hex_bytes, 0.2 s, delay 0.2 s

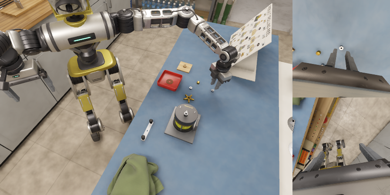R -408 484 397, 0 100 0, -93 0 -36, 110. L 361 738 643, 0 100 0, 36 0 -93, 27. Base. Camera 793, -2 79 61, 100 2 0

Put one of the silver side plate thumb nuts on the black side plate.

8008008008008008000008027F98EB800800800C1A800800800
